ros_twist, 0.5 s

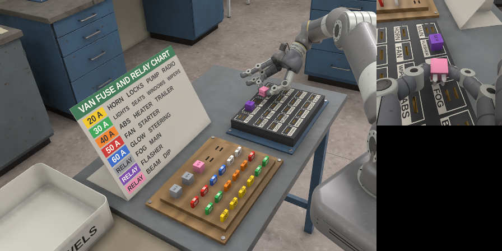R 660 -206 63, 1 84 -55, 100 3 6, 21, tips 0 -24 176, 30 102 174, 0 20 177, -30 102 174. Camera -207 689 799, 69 -43 -58, -58 -81 -9

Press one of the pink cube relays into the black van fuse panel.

twist: {linear: {x: -0.001, y: -0.001, z: -0.010}, angular: {x: 0.09, y: 0.02, z: -0.02}}
gripper: {position: 0.006}
thumb: {thumb_x: 0.000, thumb_y: 0.000, thumb_z: 0.000}
index: {index_x: 0.000, index_y: 0.000, index_z: 0.000}
middle: {middle_x: 0.000, middle_y: 0.000, middle_z: 0.000}
ring: {ring_x: 0.000, ring_y: 0.000, ring_z: 0.000}
